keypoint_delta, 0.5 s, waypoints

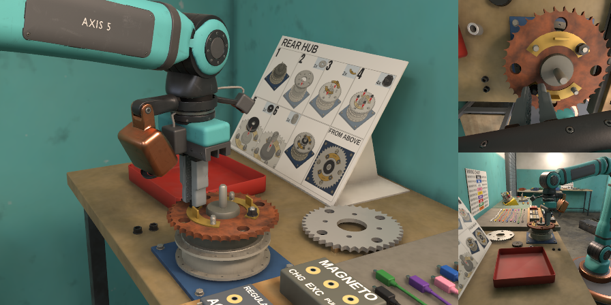R -51 333 783, 0 100 0, 67 0 -74, 12. Base. Camera 438, 0 32 95, 100 0 0

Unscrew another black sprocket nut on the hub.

R500499500520500519479500481 B500500500
